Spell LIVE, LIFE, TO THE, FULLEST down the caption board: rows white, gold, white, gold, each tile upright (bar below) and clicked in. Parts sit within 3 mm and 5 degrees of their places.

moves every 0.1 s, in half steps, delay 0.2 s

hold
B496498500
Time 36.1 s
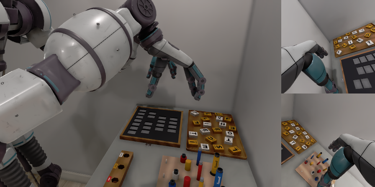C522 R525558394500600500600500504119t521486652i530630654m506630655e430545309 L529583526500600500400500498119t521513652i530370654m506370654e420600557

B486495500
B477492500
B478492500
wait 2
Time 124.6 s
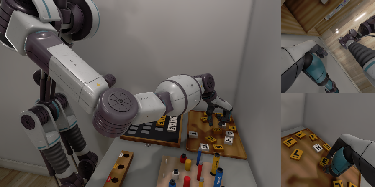C522 R594626466499599510600501503013t521534653i523581655m509554593e481569382 L426653541427563527438422513119t521514652i530370654m506370654e345598569

hold
hold
R505506507
R509510512501502502500
R509514512
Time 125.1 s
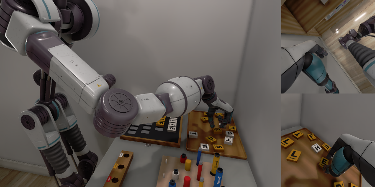C522 R595628466500600510600500501013t521534653i523581655m509554593e481570383 L426653541427563527438422513119t521514652i530370654m506370654e345598569

R505514507
R501512502
R500508500
R500504500
hold
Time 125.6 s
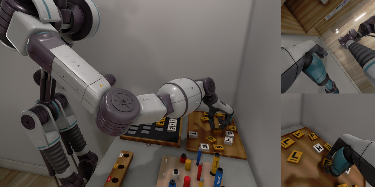C522 R596631468499600510600501500013t521534653i523581655m509554593e482571387 L426653541427563527438422513119t521514652i530370654m506370654e345598569

R500502500t500502500i500497500
Rt500505500i501494500
Rt500509500
Rt500506500i501493500
Rt500506500i501493500
Rt500503499i500496499
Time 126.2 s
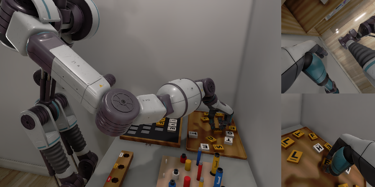C522 R596631468500600510600500500008t522538654i524578655m509554593e482571387 L426653541427563527438422513119t521514652i530370654m506370654e345598569

Rt501510497i501491496m500500497
Rt501516495i502485494m500499496
Rt502518494i503483494m500499496
Rm500500496
Rm500500496
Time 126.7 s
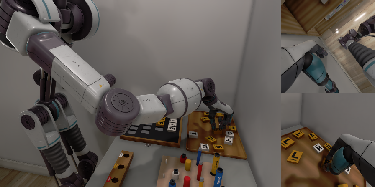C522 R596631468500600510600500500005t521540654i524576655m509554590e482572387 L426653541427563527438422513119t521514652i530370654m506370654e345598569

Rm500500496
hold
R500502500m500500496
R500496500
R500486500m500500496
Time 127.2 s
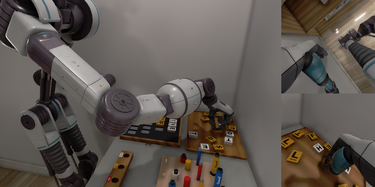C522 R596631468500600510600500500005t521540653i524576655m509554584e482572387 L426653541427563527438422513119t521514652i530370654m506370654e345598569

R500474500
R498468501m500501498
R485472499
R466480500500504500500e489498476
R439488502500508500500e474508467
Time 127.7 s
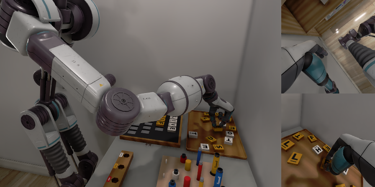C522 R596626468500600510600500500005t521540653i524576655m509554580e482570386 L427653541427563527438422513119t521514652i530370654m506370654e345598569

R416492500502510499500e459518460
R396494502502510499500e449526457
R380498501503512501500e443530458
R375502504501514502500e440532461
R375500504501514502500e442530467
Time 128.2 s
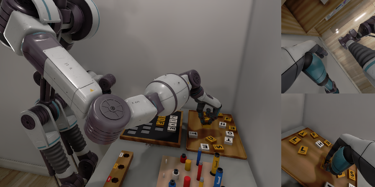C522 R578622469502599511600499493005t521540653i524576655m509555579e474573377 L427653541427563527438422513119t521514652i530370654m506370654e345598569

R375502504503514501500e443530470
R377504503503514501500e443530475
R386504504501512502500e448526482
R398502503501510502500e454522488
R418506504501508502500e462520491
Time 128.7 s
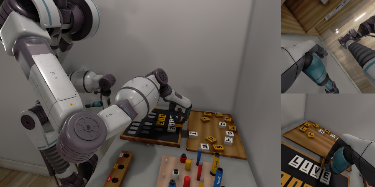C522 R545623469504599513598498480005t521540653i524576655m509555579e457582367 L426653541427563527438422513119t521514652i530370654m506370654e345598569

R439510502501508502500e473516496
R460512501
R477514500
R490514502
R498512501
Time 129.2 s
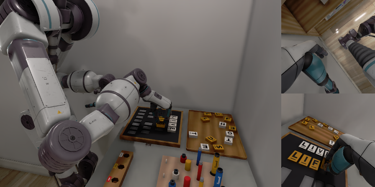C522 R525624470506599514596498473005t521540653i524576655m509555579e447587365 L426653541427563527438422513119t521514652i530370654m506370654e345598569

R500508500
hold
hold
R502504499
R503506501
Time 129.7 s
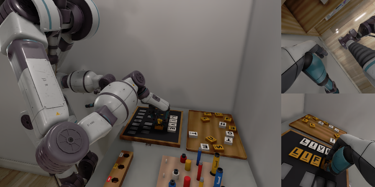C522 R524626470505599514596499473005t521540653i524576655m509555579e446588365 L426653541427563527438422513119t521514652i530370654m506370654e345598569

R501508502
R501508502
R500510500
R498512501
R500516500
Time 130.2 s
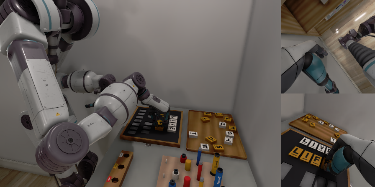C522 R524628470505599514596499473005t521540653i524576655m509555579e446588365 L426653541427563527438422513119t521514652i530370654m506370654e345598569

R500520500
R500526500
R500532500
hold
hold
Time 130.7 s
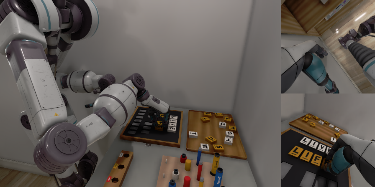C522 R524629470506599514596498473005t521540653i524576655m509555579e445589365 L426653541427563527438422513119t521514652i530370654m506370654e345598569

R500522500
R500514500e502500499
R500506500e504498499
R500500500e503498501
Re501498502
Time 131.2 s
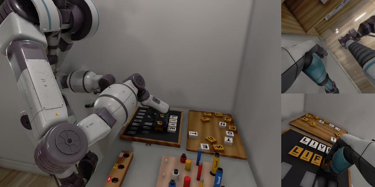C522 R524629470505599514596499473005t521540653i524576655m509555579e445589365 L426653541427563527438422513119t521514652i530370654m506370654e345598569

hold
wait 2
R500498500
hold
hold
Rt502516496i502485495
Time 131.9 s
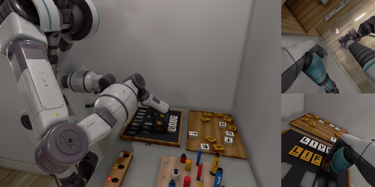C522 R524629470505599514596499473005t521540653i524576655m509555579e445588365 L427653541427563527438422513119t521514652i530370654m506370654e345598569

R500500500t502508498i501492498m500500502
Rt501500499i499501499m500499509
Rt501497500i499504500m500499508
R500492500t501496500i499505500
R502484499t500499500i499502500m500500503
R513482495500502500500i500499500m500500503
R529484491
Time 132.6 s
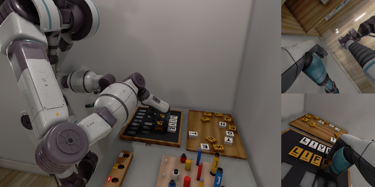C522 R524628470505599514596499473010t522537653i523580655m509554587e445588365 L427653541427563527438422513119t521514652i530370654m506370654e345598569

R554486483498502501500m500500503e526484501
R574490476498504501500m500500503e535478501
R593494468498504501500e538478504
R604498464498504501500e538478509
R608498464498506501500e540478515
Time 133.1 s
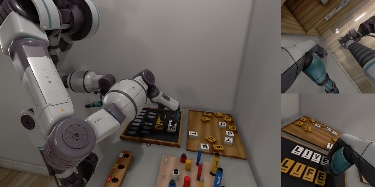C522 R537624466505599513595499470008t521537653i523578655m509554592e451585365 L426653541427563527438422513119t521514652i530370654m506370654e345598569

R608498464498506501500m500501500e543478518
R608502464498506501500e543480518
R608502464e543480522
R610498464499506498500e544478526
R608498463499506498500e546478529
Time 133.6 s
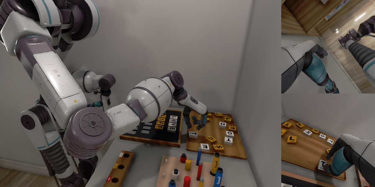C522 R566624456503599511594501466008t521537653i523578655m509554593e463579370 L426653541427563527438422513119t521514652i530370654m506370654e345598569

R598502466497504499500e542480531
R589504470497504499500e538480532
R572506476e532484526
R554512483499504498500
R534516489
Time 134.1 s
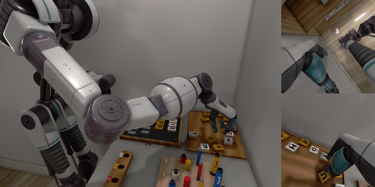C522 R593624447503600509593501462008t521538653i523578655m509555593e475573378 L427653541427563527438422513119t521514652i530370654m506370654e345598569

R519514493
R507512495
hold
hold
hold
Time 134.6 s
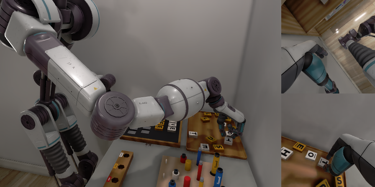C522 R600627445503600509592501461008t521538653i523578655m509555593e478572382 L426653541427563527438422513119t521514652i530370654m506370654e345598569

R507506506
R513512510
R513514510499498498500
R507514506
R503514501
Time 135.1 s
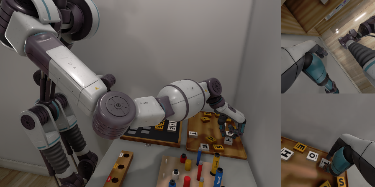C522 R601629446504600509592500461008t521538653i523578655m509555593e479572384 L426653541427563527438422513119t521514652i530370654m506370654e345598569

R499510498
R499506498
hold
hold
Rt500501500i500498500
Rt500504500i500495500
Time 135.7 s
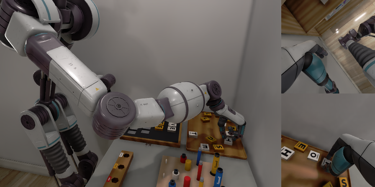C522 R602631447504600509592499462008t521538653i523578655m509555593e479573385 L426653541427563527438422513119t521514652i530370654m506370654e345598569

hold
Rt500504500i501494500
Rt500505500i501493500
Rt500506500i501492499
R500504500t500502500i501491499
Rt500504499i501493498
